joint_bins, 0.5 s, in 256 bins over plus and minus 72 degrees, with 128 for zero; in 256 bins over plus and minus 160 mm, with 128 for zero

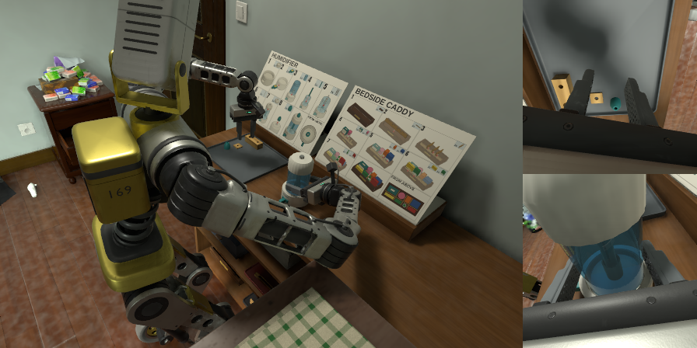R joints 62 29 -86 66 -29 57 79, 478 6 74, -16 94 -30, 99 17 0, 75. L joints 87 62 -92 108 87 -86 -52, 420 281 122, 1 -1 -100, -99 14 -1, 40. Torso joints 386. Base. Camera -99 -660 759, 43 67 -60, 87 -50 6

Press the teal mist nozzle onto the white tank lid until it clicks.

128 128 128 128 128 128 128 160 120 150 121 120 124 142 170 92 128 128 128 128
